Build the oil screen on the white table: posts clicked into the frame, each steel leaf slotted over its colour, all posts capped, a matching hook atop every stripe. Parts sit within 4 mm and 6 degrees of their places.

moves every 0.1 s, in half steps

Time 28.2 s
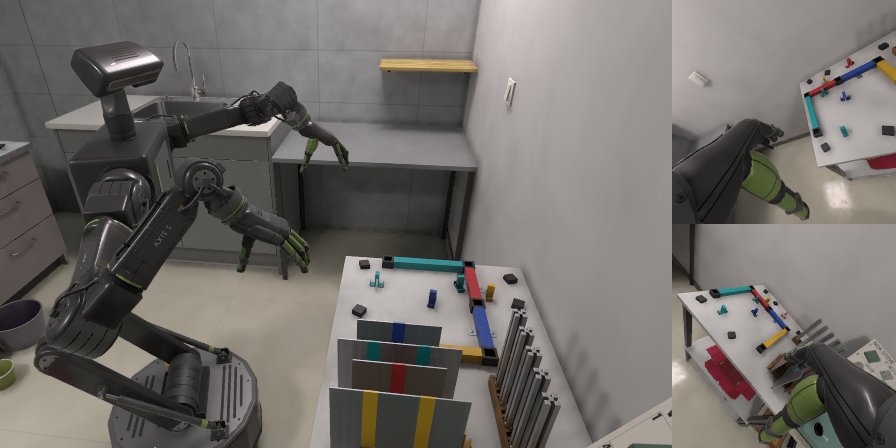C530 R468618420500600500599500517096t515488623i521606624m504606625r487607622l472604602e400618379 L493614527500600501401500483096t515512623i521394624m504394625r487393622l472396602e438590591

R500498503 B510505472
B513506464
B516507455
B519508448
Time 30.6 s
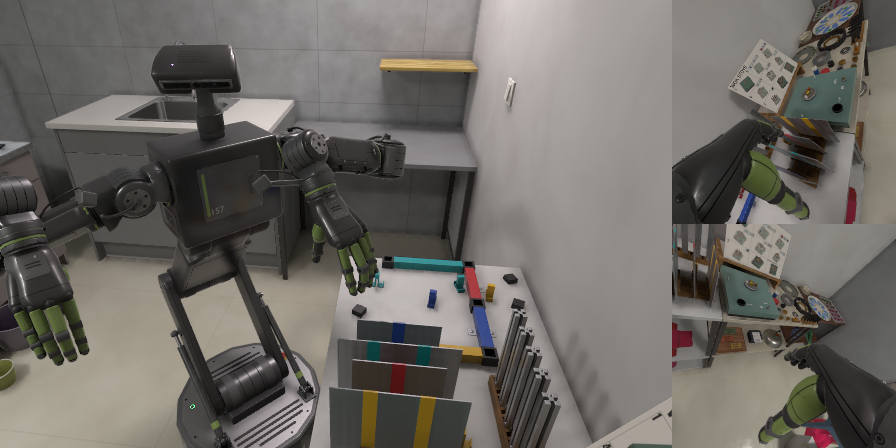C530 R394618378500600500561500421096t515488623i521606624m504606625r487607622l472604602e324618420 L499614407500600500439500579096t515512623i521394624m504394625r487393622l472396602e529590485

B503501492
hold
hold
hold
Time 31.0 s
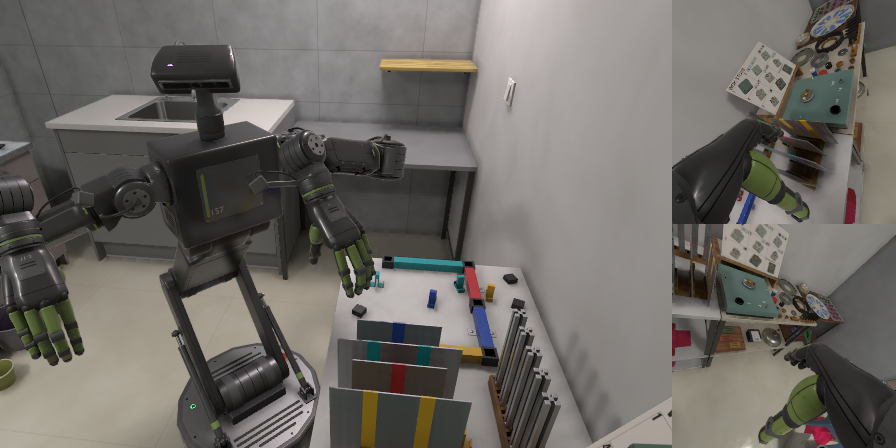C530 R393618378500600500560500420096t515488623i521606624m504606625r487607622l472604602e324618421 L498614406501600500440500580096t515512623i521394624m504394625r487393622l472396602e529590483

hold
hold
hold
hold
hold
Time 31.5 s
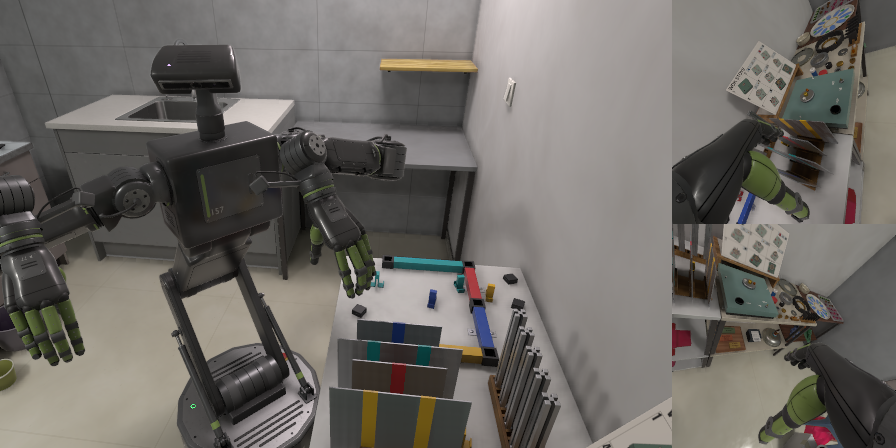C530 R393618378500600500560500420096t515488623i521606624m504606625r487607622l472604602e324618421 L498614406500600500440500580096t515512623i521394624m504394625r487393622l472396602e529590483

L510494517500498500500
L521490536500496500500
L536486558500492500500e535486547
L546486575500490500500e543474565
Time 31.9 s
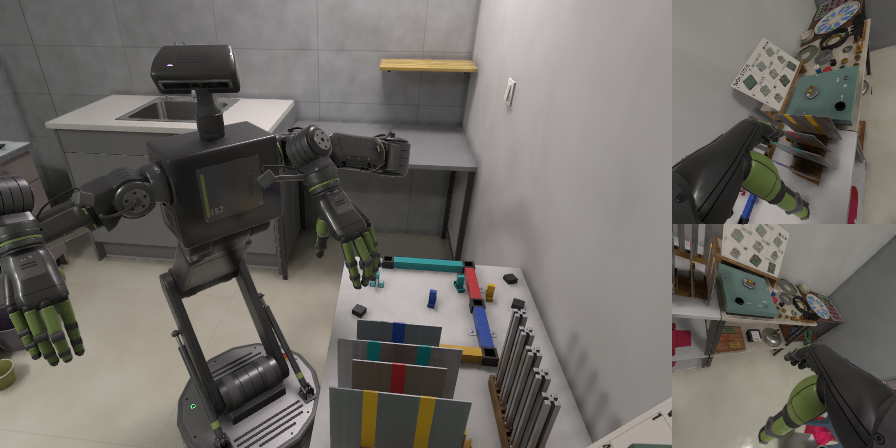C530 R393619378500600500560500420096t515488623i521606624m504606625r487607622l472604602e324618421 L502613412501600500437500578096t515512623i521394624m504394625r487393622l472396602e534589489

L555488587500488500500e546466582
L558490592500488500500e545478589
L559490595500488500500e541492589
L559490595502488501500e533486595
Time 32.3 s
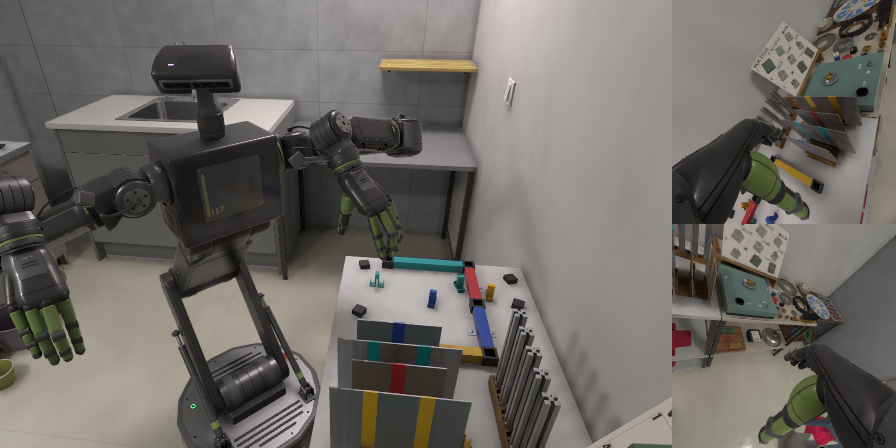C530 R393618378500600500561500420096t515488623i521606624m504606625r487607622l472604602e324618421 L514611431501600500431501572096t515512623i521394624m504394625r487393622l472396602e543585508

L561490594502486501500e528488599
L559490595502486501500
L555492589501488498500
L551498579501490498500
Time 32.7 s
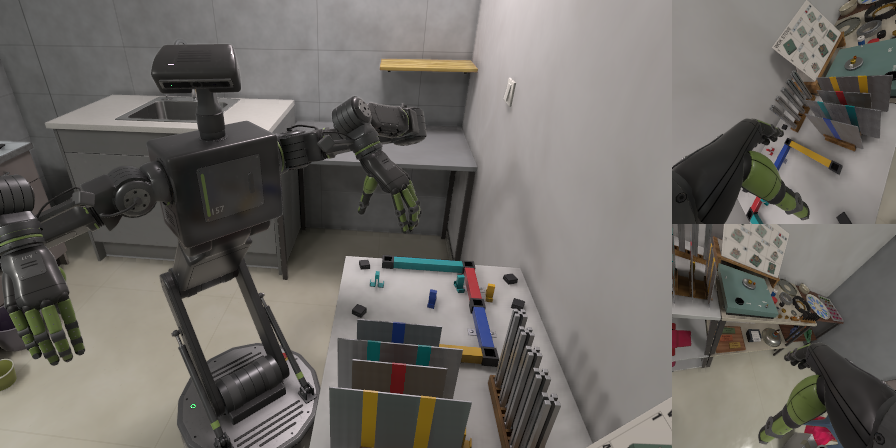C530 R393618378500600500561500420096t515488623i521606624m504606625r487607622l472604602e324618421 L527609451500600500424500565096t515512623i521394624m504394625r487393622l472396602e549584529

L538506559500492500500
L524512538502494501500
L511508518
hold
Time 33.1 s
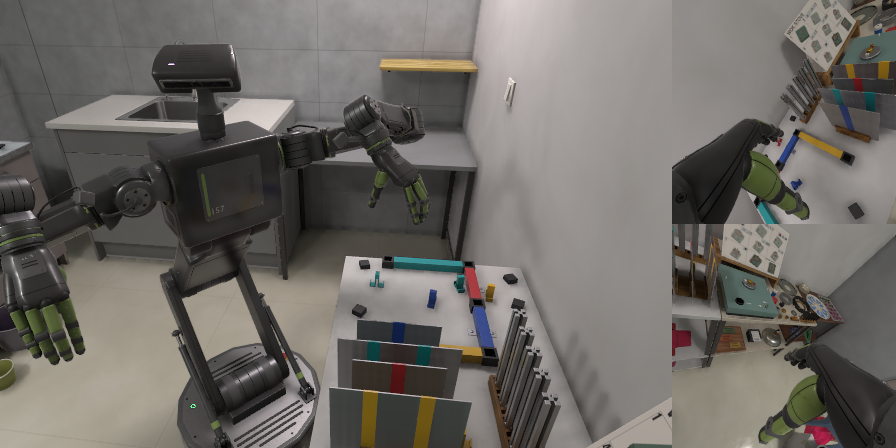C530 R393618379500600500560500420096t515488623i521606624m504606625r487607622l472604602e324618421 L533611459500600501421500561096t515512623i521394624m504394625r487393622l472396602e550587538

hold
hold
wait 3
L499498504
hold
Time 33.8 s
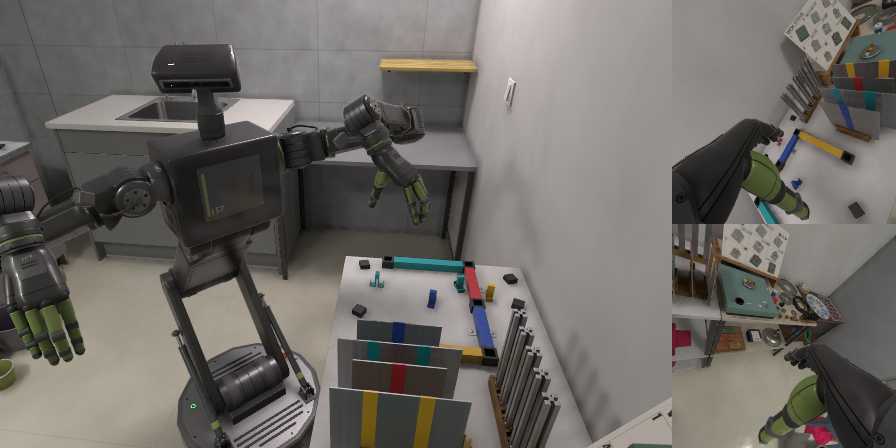C530 R393618378500600500560500420096t515488623i521606624m504606625r487607622l472604602e324618421 L533611460500600501421500562096t515512623i521394624m504394625r487393622l472396602e550587538

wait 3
L497500500499500502500
L491504498497500508500
L482508497495500516500e500500507
L475512493493500522500e500502510
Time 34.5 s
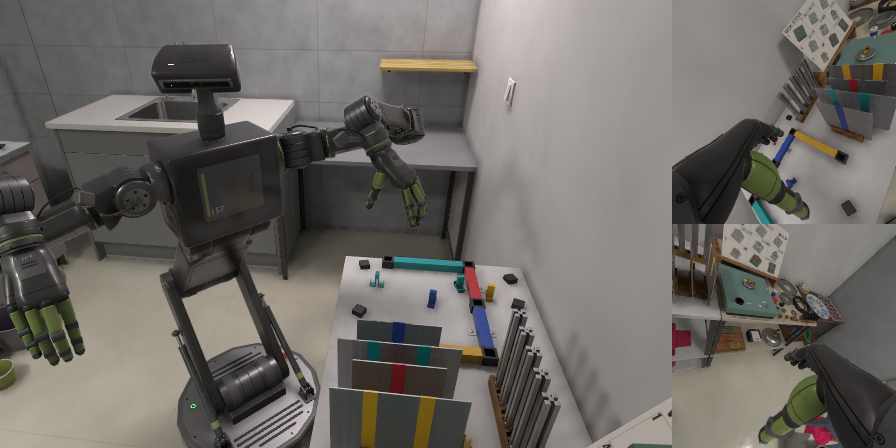C530 R393618378500600500560500420096t515488623i521606624m504606625r487607622l472604602e324618421 L530612459494600499421496562096t515512623i521394624m504394625r487393622l472396602e550588539

L466514492490498530500e500504513
L457514490489498537500e500506513
L450512490487496543500e501510516
L444508488486492552500e501514518
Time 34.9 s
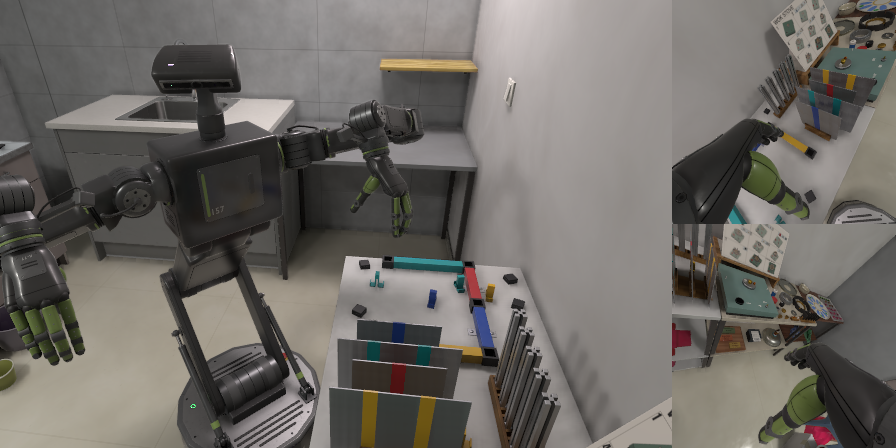C530 R393618378500600500560500420096t515488623i521606624m504606625r487607622l472604602e324618421 L521615456469595491423480561096t515512623i521394624m504394625r487393622l472396602e550589542

L437500487487488560500e501512518
L432490486488484569500e501514518
L432480486488480576500e499512524
L436464484490476583500e499514524
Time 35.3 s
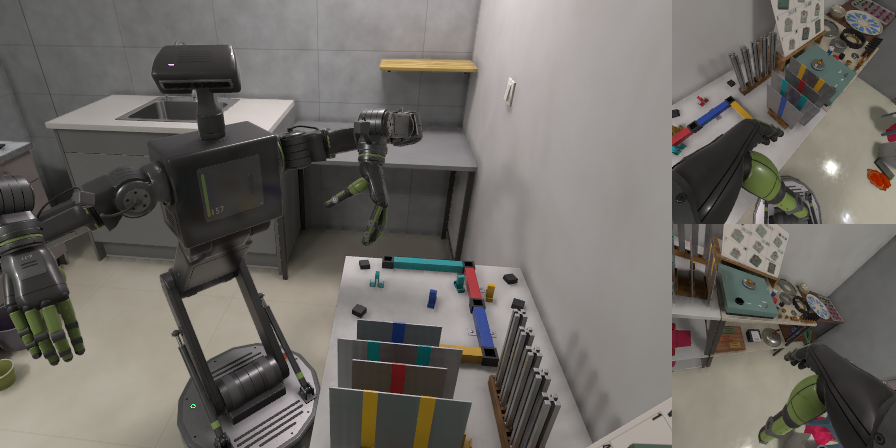C530 R393618378500600500560500420096t515488623i521606624m504606625r487607622l472604602e324618421 L505613452430567477434450556096t515512623i521394624m504394625r487393622l472396602e550592546

L445448483492472590500e499516527
L457436480495466596500e498516529
L477424477499460604500e496512532
L501416476502458610500e496516532
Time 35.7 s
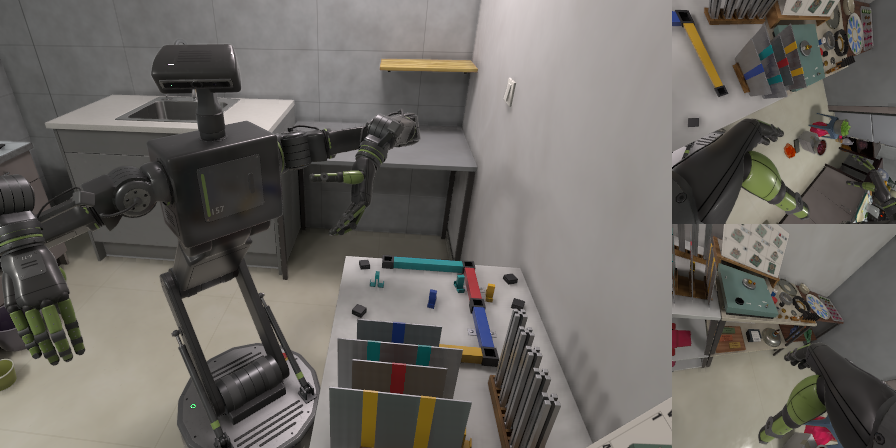C530 R393618378500600500560500420096t515488623i521606624m504606625r487607622l472604602e324618421 L494598446411508455470416545096t515512623i521394624m504394625r487393622l472396602e549594551

L526410472504456614500e495514529
L552412471508454619500e495514526
L577418471511454624500e495510524
L599434472515454626500e495508519
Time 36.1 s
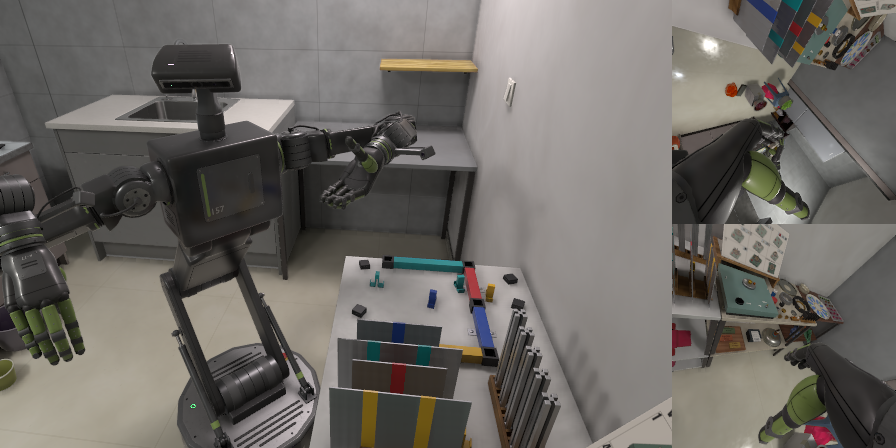C530 R393618378500600500561500420096t515488623i521606624m504606625r487607622l472604602e324618421 L506577439454448428533415540096t515512623i521394624m504394625r487393622l472396602e548597557

L615452474516454628500e496504515
L620476481516458628500
L616496485515460632500
L595510484517466633500
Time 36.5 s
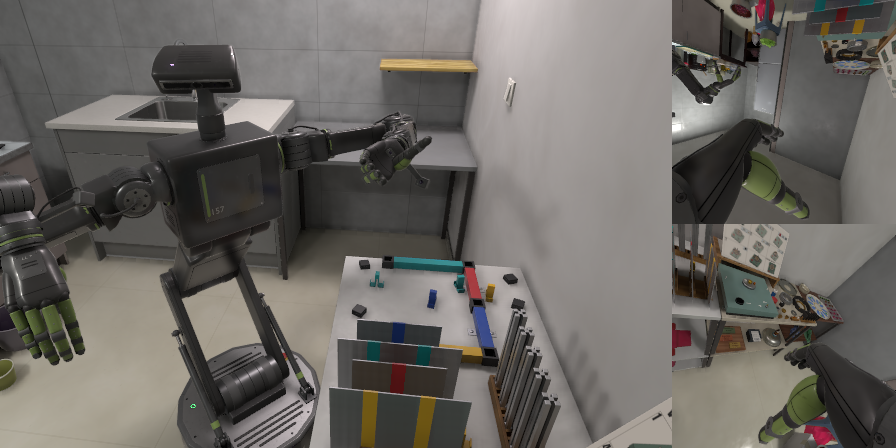C530 R393618378500600500560500420096t515488623i521606624m504606625r487607622l472604602e324618421 L534571433533452419579467551096t515512623i521394624m504394625r487393622l472396602e548597559

L559514479518474629500
L518516476517480620500e504460465
L490518477514480614500e502450461
L479522484515478606500e497446460
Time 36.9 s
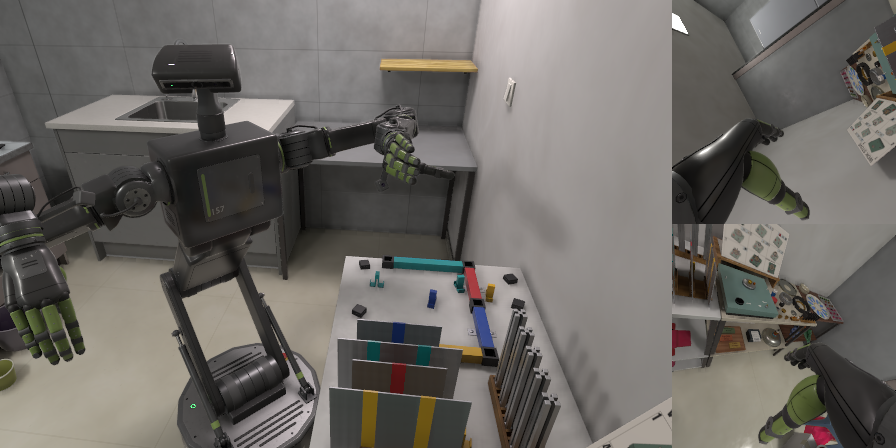C530 R393618378500600500560500420096t515488623i521606624m504606625r487607622l472604602e324618421 L542577428566512425569532565096t515512623i521394624m504394625r487393622l472396602e548590552

L482532497518474599500e493446470
L489542512519466595500e490448477
L498552526521458589500e489456484
L501556538521452581500e491466488
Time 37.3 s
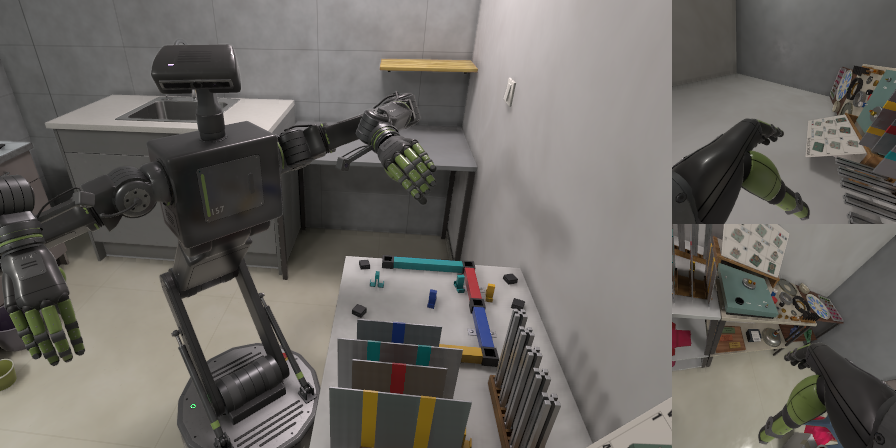C530 R393618378500600500560500420096t515488623i521606624m504606625r487607622l472604602e324618421 L539589430554565446518554583096t515512623i521394624m504394625r487393622l472396602e547579547

L502558547522450574500e490472493
L500556550522450564500e491474496
L499548554521450556500e492478497
L493540555519452547500e492480497
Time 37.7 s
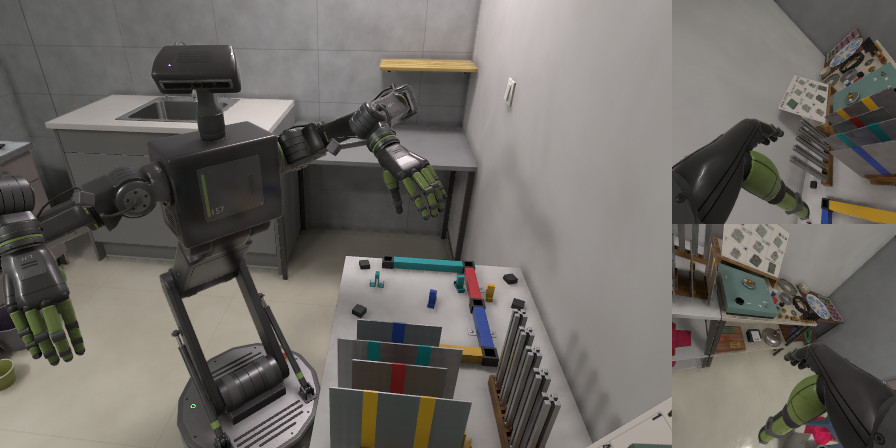C530 R393618378500600500560500420096t515488623i521606624m504606625r487607622l472604602e324618421 L538602442529592475462535585096t515512623i521394624m504394625r487393622l472396602e545574546

L490536553518456539500e492482497
L490530550519462532500e494484498
L491522546516466525500e494486498
L491516541514470521500e494488498
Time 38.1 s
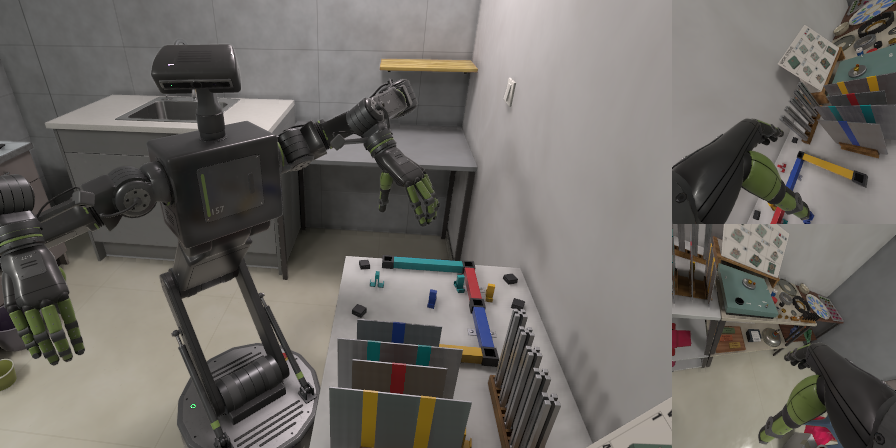C530 R393618378500600500560500420096t515488623i521606624m504606625r487607622l472604602e324618421 L536609453510599493432512572096t515512623i521394624m504394625r487393622l472396602e543571546

L492512534512476517500e496490499
L493506525509482512500
L495504516505488506500
L497502510503494502500
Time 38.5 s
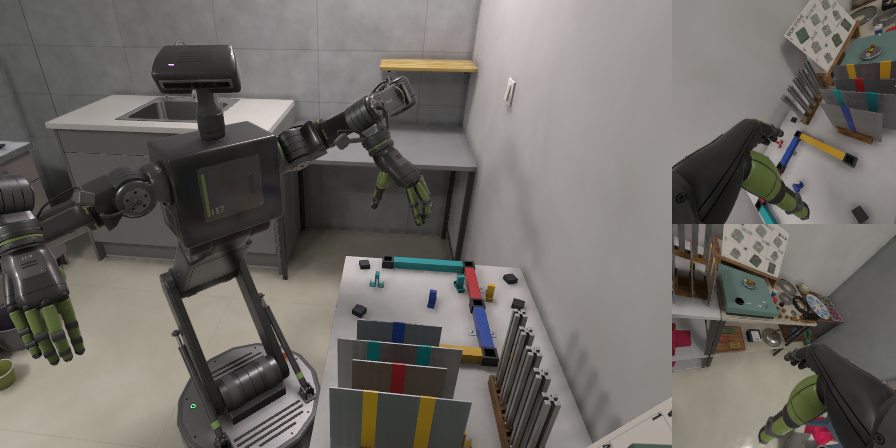C530 R393618378500600500560500420096t515488623i521606624m504606625r487607622l472604602e324618421 L534611459501600500421501562096t515512623i521394624m504394625r487393622l472396602e543569546

hold
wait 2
Li499500500m500504500
Li498500500m500524497r500516501l500505502
Li496500500m501551480r500544493l502529507
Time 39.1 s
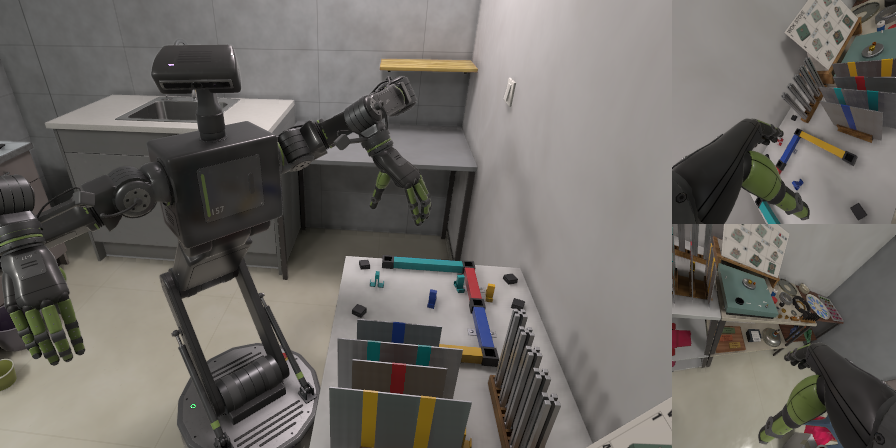C530 R393618378500600500560500420096t515488623i521606624m504606625r487607622l472604602e324618421 L534611459501600501421500561096t515512623i520394624m504401625r487396622l472397603e543569546

Li495500500m502556456r502563465l506558492
Lm502536456r503550448l507560464
Lm501514472r502522456l505535455
Lr501504479l501508466
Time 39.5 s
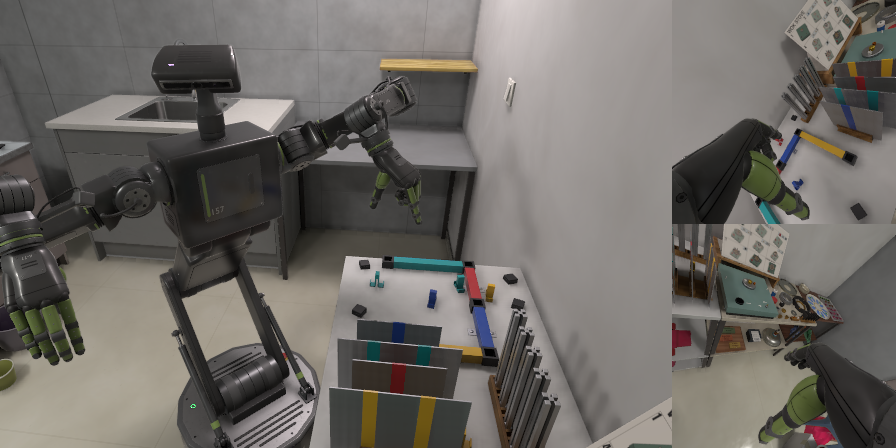C530 R393618378500600500560500420096t515488623i521606624m504606625r487607622l472604602e324618421 L534611459501600501421500561071t515512623i515396624m506455580r490460575l479462575e543569546

Lm500501495l500499488
Lt500497501i500503501r500500495l501500494
L512504501500504500500t500488501i500512501
L523514500501506498500t500489501l500500497
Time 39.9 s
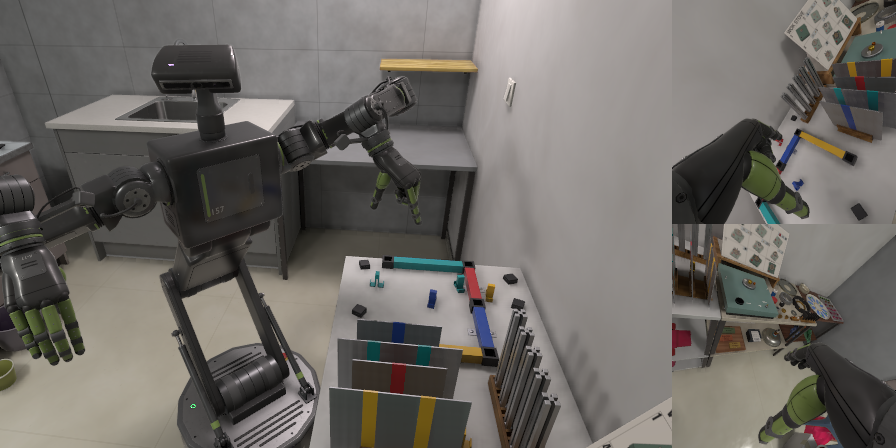C530 R393618378500600500560500420096t515488623i521606624m504606625r487607622l472604602e324618421 L534612459501600501422500562065t515509624i515401626m506456575r490460567l479461561e543570546

L540528497502510497500t500487501i500511500
L552540494502514494500t500489500i500510500
L562550494502518494500t500488500i500511500
L566556492503520492500t500489500i500511500
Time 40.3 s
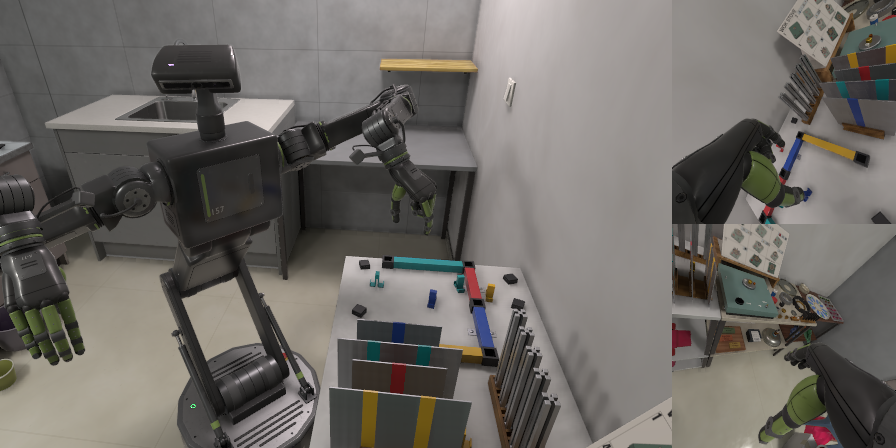C530 R393618378500600500560500420096t515488623i521606624m504606625r487607622l472604602e324618421 L545620457504600503428501570042t515493625i515416626m506456575r490460566l478461560e545576548

L570558490503522492500t500489500i500510500e509530512
L572560492504522491500t500490500i500512500
L572560492504522491500t500491500i500506500
L570560493503520492500t500491500i500506500
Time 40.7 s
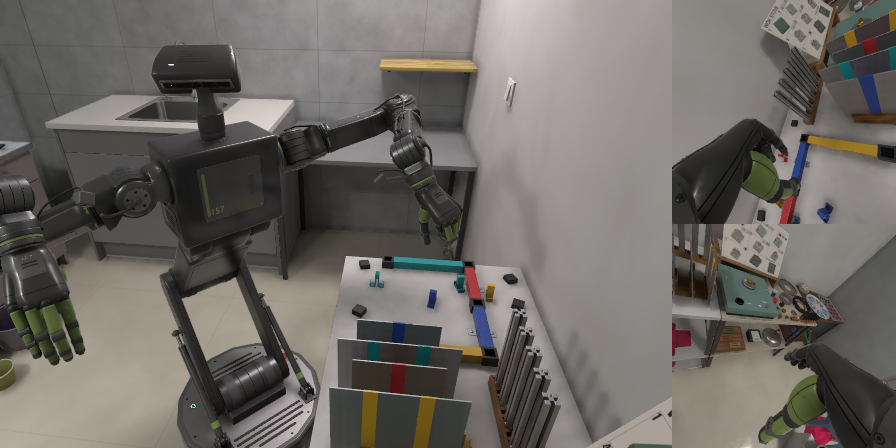C530 R393618378500600500560500420096t515488623i521606624m504606625r487607622l472604602e324618421 L560633455511599506441502581023t515481625i516428626m506456575r490460566l478461560e547583550

L570560493502520491500t500494499i500510498m500500499
L570560493502522491500t500499500i500503500
L572560492504522491500t501491498i501510498r500500499
L572560492504522491500t500499500i500497500r501500500e506514479
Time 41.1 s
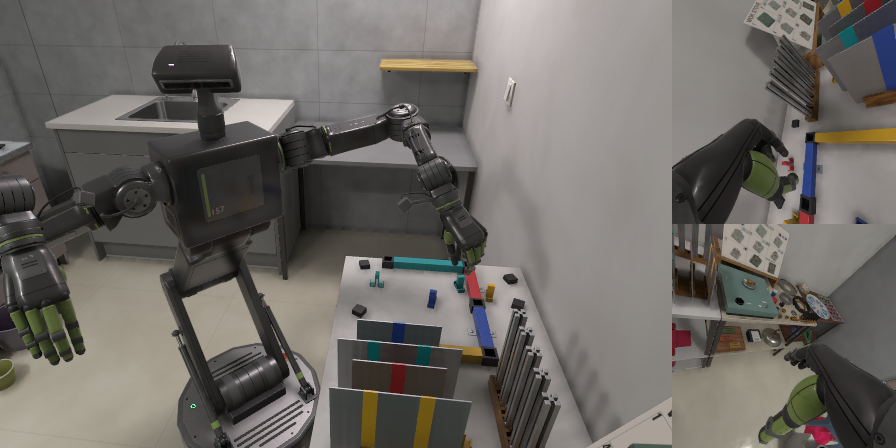C530 R393618378500600500560500420096t515488623i521606624m504606625r487607622l472604602e324618421 L576646453517598506454502589015t515475624i516434625m506456574r490460566l478461560e549588548

L570560490502522491500i499497500r500500501
L569560492502522491500r500500501
L569560492503522492500
L570558493503522492500
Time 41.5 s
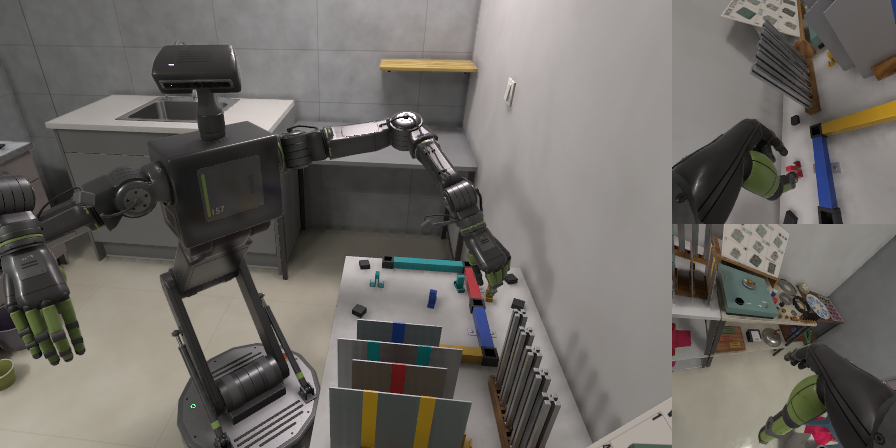C530 R393618378500600500560500420096t515488623i521606624m504606625r487607622l472604602e324618421 L591660451524597506470502595015t515474624i515432625m506456574r490460566l478461560e550593541

L569558492504520491500
L566560492503520490500
L560558493502520491500
L555552497503520492500
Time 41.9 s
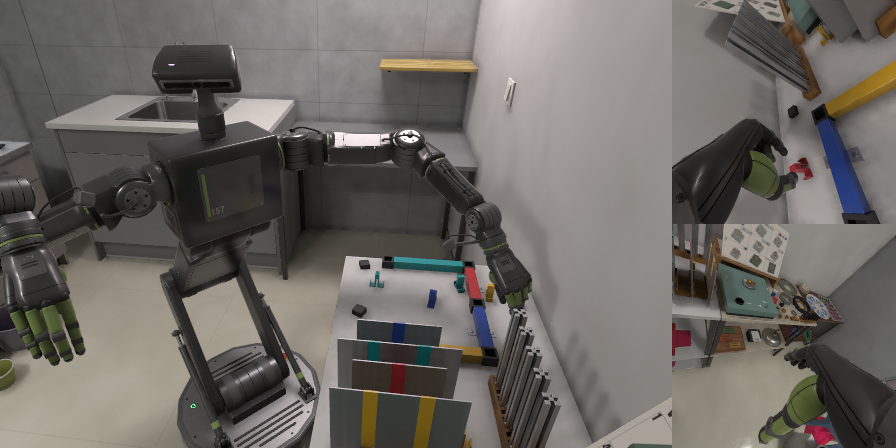C530 R393618378500600500560500420096t515488623i521606624m504606625r487607622l472604602e324618421 L606673449530595504484501599015t515474624i515432625m506456574r490460566l478461560e551603532

L540544497502516494500
L526534499502512494500
L512518501
hold
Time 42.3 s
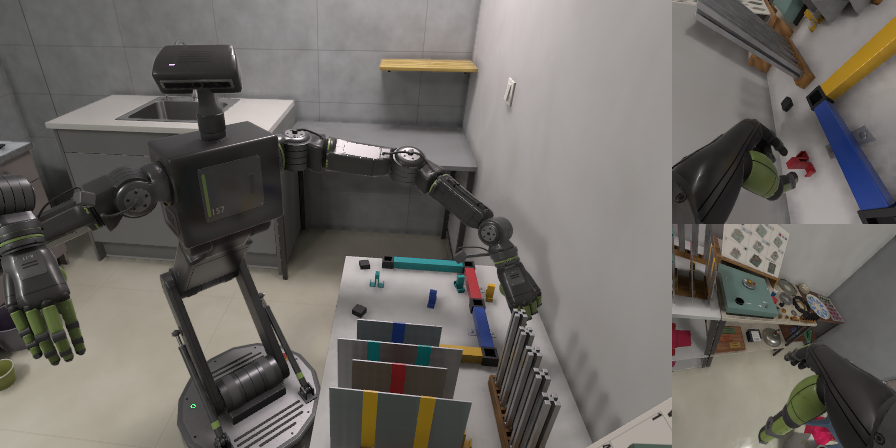C530 R393618378500600500560500420096t515488623i521606624m504606625r487607622l472604602e324618421 L612681448534594503493499600015t515474624i515432625m506456574r490460566l478461560e550612525

L499498502
hold
Lt500497500i500503500
L503506500498500499500t500495500i500504500
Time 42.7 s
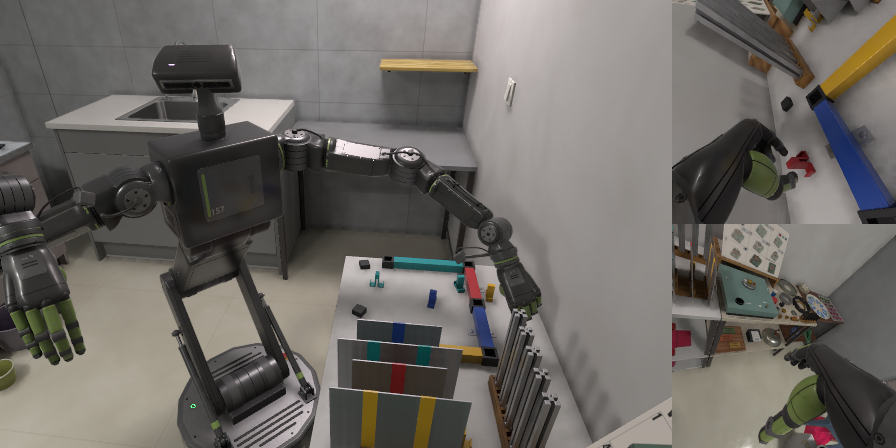C530 R393618378500600500560500420096t515488623i521606624m504606625r487607622l472604602e324618421 L612681448534594503493500600013t515473624i515433625m506456574r490460566l478461560e550612525

L504518498i500504500
L503520500498498499500t499496500i500504500m500500501
L502514501t499497500i500504500
L500506500t499497500i500505500
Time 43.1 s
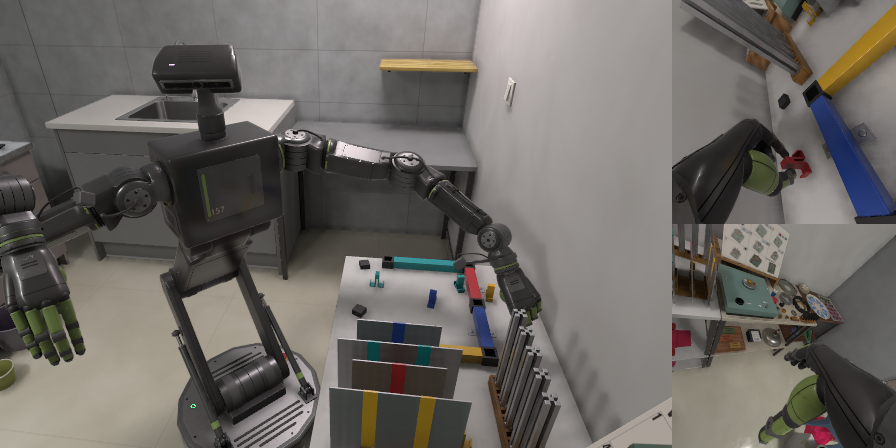C530 R393618378500600500560500420096t515488623i521606624m504606625r487607622l472604602e324618421 L613685448535594502492500600006t515468624i515437625m506457574r490460566l478461560e549615524

Lt500496500i500505500
L499498502t500496500i500505500
Lt500496500i500505500
Lt500499500i500502500
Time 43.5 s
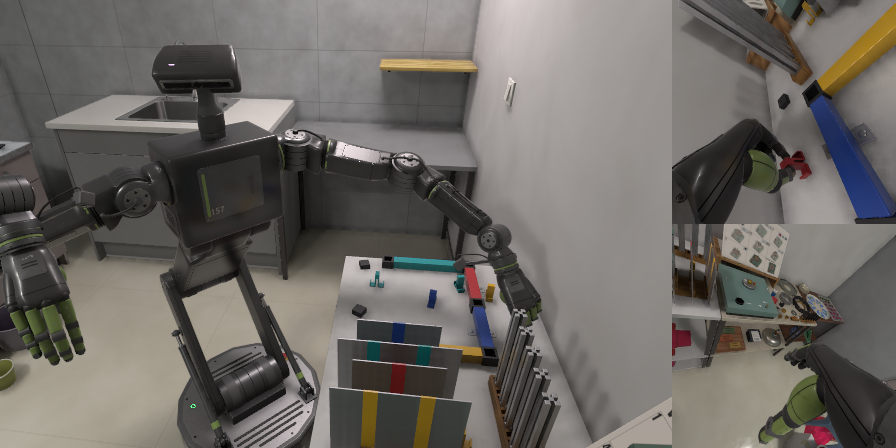C530 R393618378500600500560500420096t515488623i521606624m504606625r487607622l472604602e324618421 L613685447535594502492501600001t515466625i516441626m506457575r490460566l478461560e549615524

Lt501495498i501505498m500500499r500500499l500500499
L499490502t502491497i502509496m500500497r500500497l501500497
L499478502500498500500t502489496i502511496
L493468502500492500500m500500497r500500497e506466509
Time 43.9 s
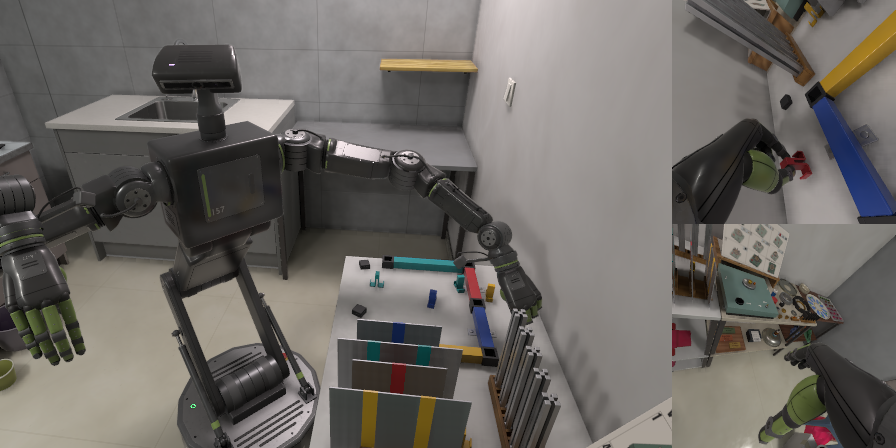C530 R393618378500600500560500420096t515488623i521606624m504606625r487607622l472604602e324618421 L613682447535594503490500600000t515465624i516443625m506456572r490460564l479461557e550614524

L486466502500484500500t501489497m500500497r500500497l501499497
L475468503500476500500m500500497r500500497
L464472508500470500500m500500497r500500497
L453474509500468500500m500500497r500500497l500500498e501446518
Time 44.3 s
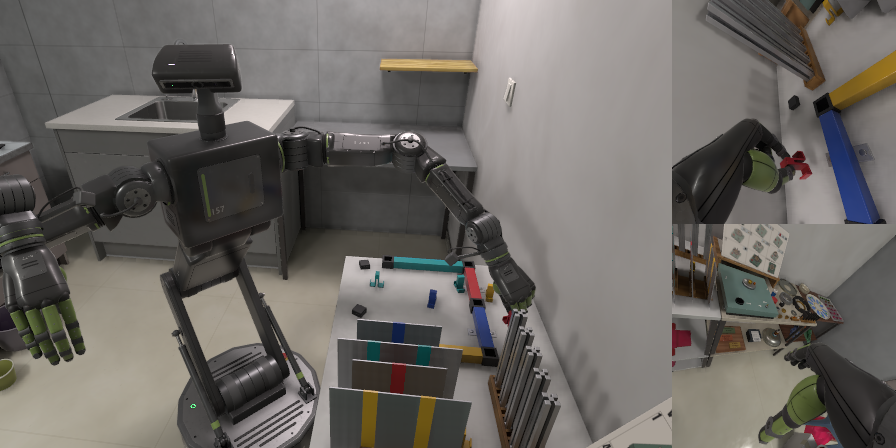C530 R393618378500600500560500420096t515488623i521606624m504606625r487607622l472604602e324618421 L607676449534594509473500596000t515464624i516443625m506456569r490460560l479460554e551602527

L446476512499466502500e501470528
L439480514499466502500m500500497r500499497l500500498e501488531
L431480515500464500500
L425494519500464500500m500500497l500499499
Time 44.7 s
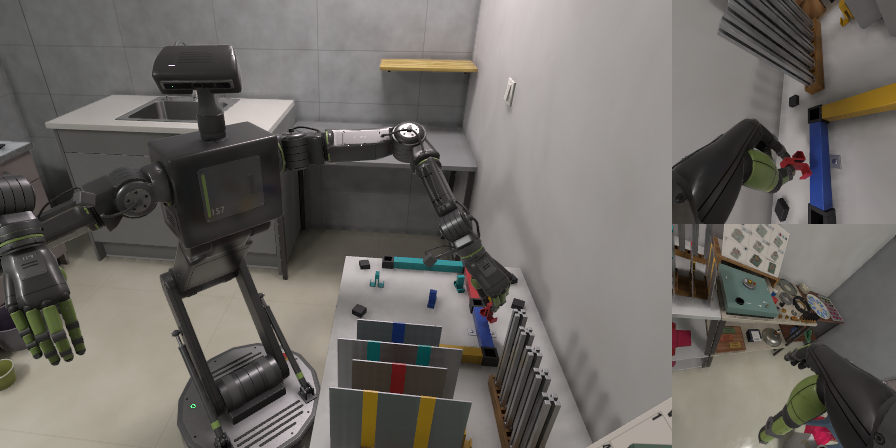C530 R393618378500600500561500420096t515488623i521606624m504606625r487607622l472604602e324618421 L593673452530594517450500587000t515464624i516442625m506456566r490459558l479460552e551597533

L427502520498464499500
L433516522500464500500m500499498r499499499l500499499
L441522521499462502500
L449524521499464502500
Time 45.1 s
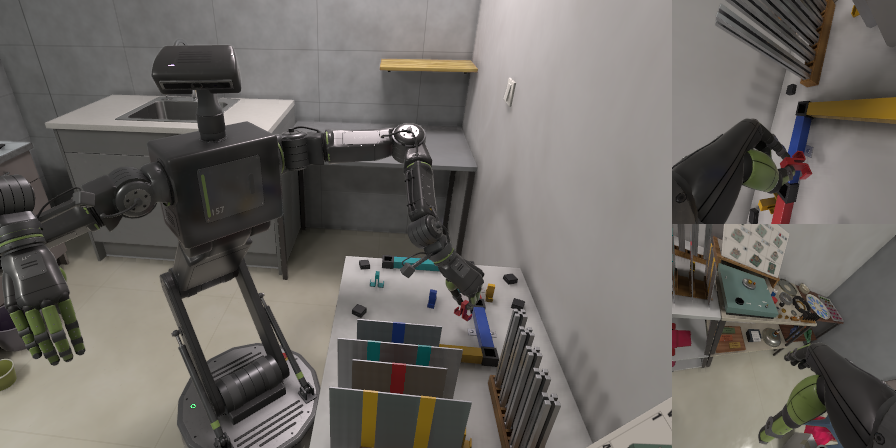C530 R393618378500600500560500420096t515488623i521606624m504606625r487607622l472604602e324618421 L579676456525594523429501570001t515464624i516442625m506455563r490458557l478459551e551598534

L453520519502464501500m500500499r500499499l500499499
L457516517502466501500e499506469
L464518515502468501500e497502468
L474520511500474500500
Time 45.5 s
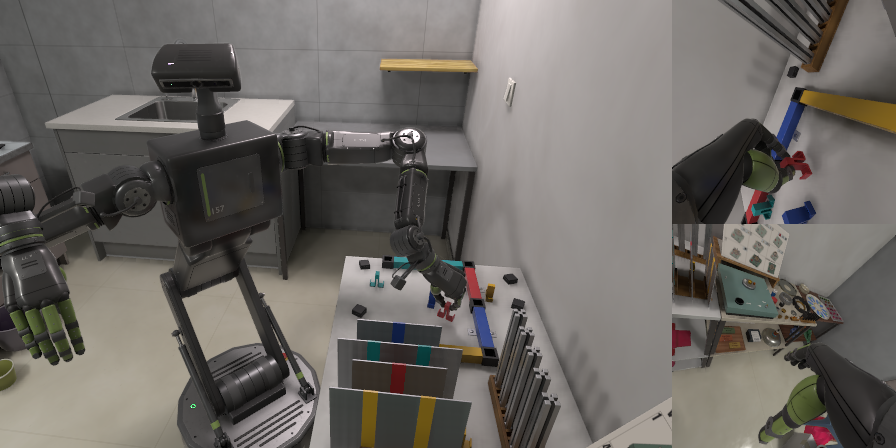C530 R393619378500600500561500420096t515488623i521606624m504606625r487607622l472604602e324618421 L571681460518594529414500551000t515464624i516442625m506455563r490458556l478458551e551600528

L484520508500480500500
L495510504500488500500
L499506502502494501500
hold
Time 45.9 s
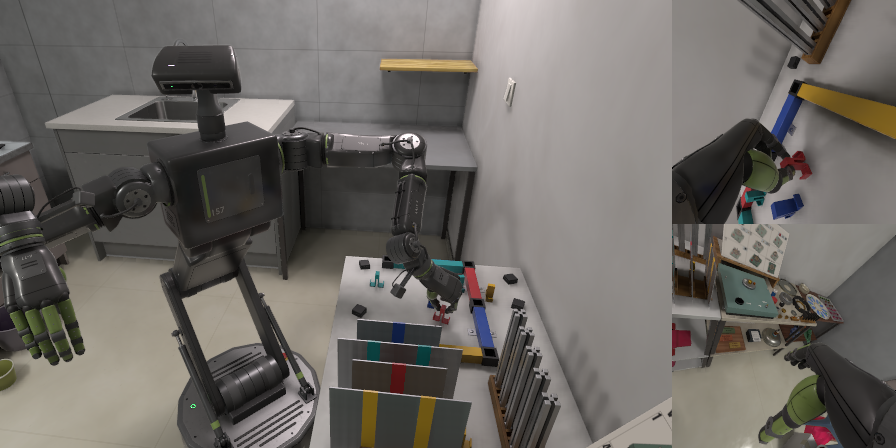C530 R393618378500600500560500420096t515488623i521606624m504606625r487607622l472604602e324618421 L569683460515594531410500544000t515464624i516442625m506455563r490458556l478458551e550602525

hold
hold
L500502503498500496500
L500508503496500495500
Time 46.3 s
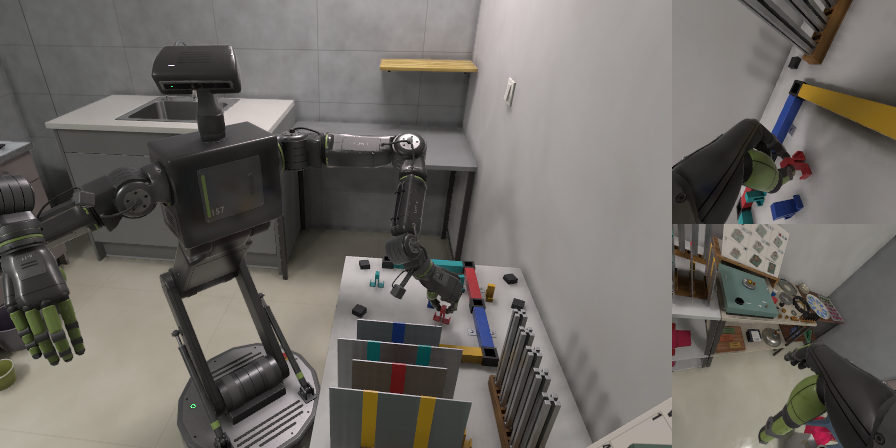C530 R393618378500600500560500420096t515488623i521606624m504606625r487607622l472604602e324618421 L569684460517594530410502544000t515464624i516442625m506455563r490458556l478458551e550602524

L498510503
L499506502
hold
hold
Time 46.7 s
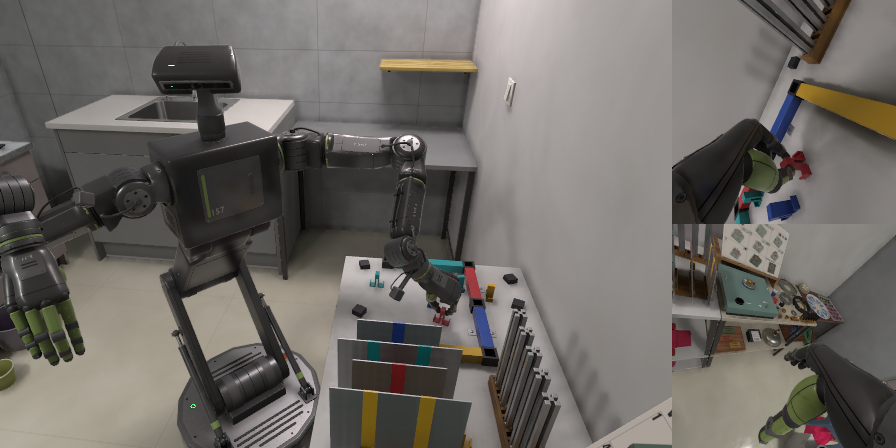C530 R393618378500600500560500420096t515488623i521606624m504606625r487607622l472604602e324618421 L569685460517594529410503544001t515465624i516442625m506455563r490458556l478458551e550603524

hold
Lt501495498i501505498
Lt500499500i500501500
Lt500502500i500498500
Lt500504500i499496500
Lt500511500i499489500m500500502r500501502l500501501
Lt500520500i499480500m500503504r500503503l501502505
L500498503t500516500i499484500m500500505r500502506l500502504
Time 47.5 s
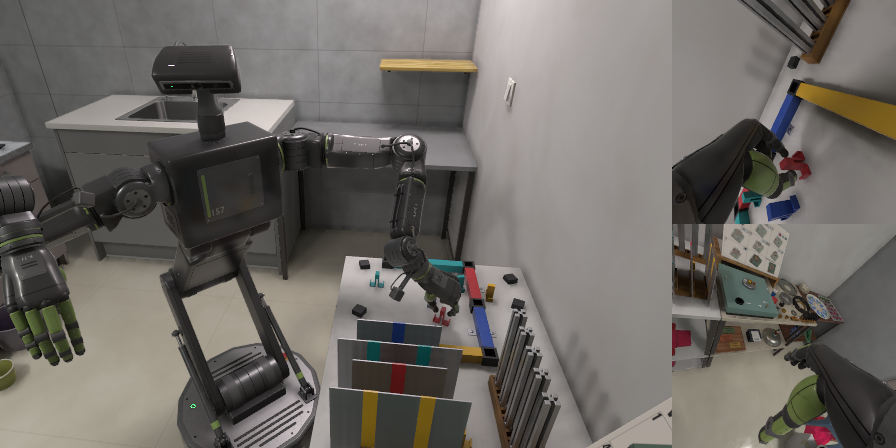C530 R393618378500600500560500420096t515488623i521606624m504606625r487607622l472604602e324618421 L569685460517594530410503544016t515475624i515431626m506456564r490459557l478459552e550603524

Lm500500506l501502506
Li500498500m500500506r500500503
Lm500500506r500500502l501501504
Lr500500502l500500502
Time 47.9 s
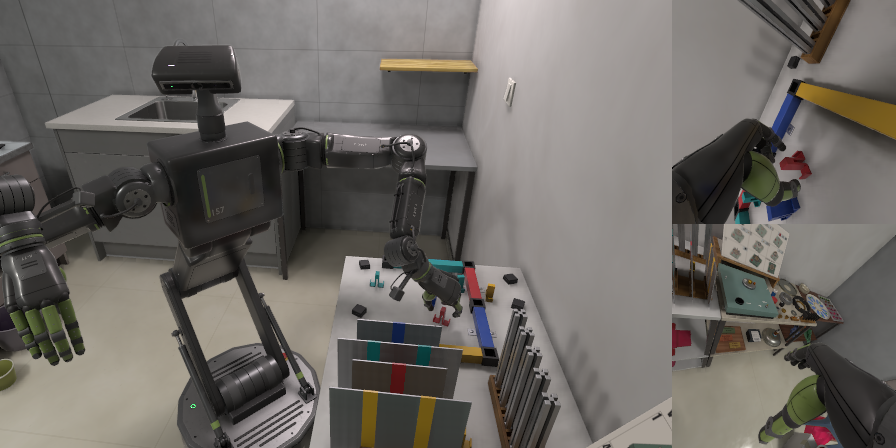C530 R393618378500600500560500420096t515488623i521606624m504606625r487607622l472604602e324618421 L569685460517594529410503544030t515485624i515422626m506457572r490460562l479461558e550603524

Lr500500502
Lt500499500m500500501r500500502l500500501
Lr500500502
L500486503
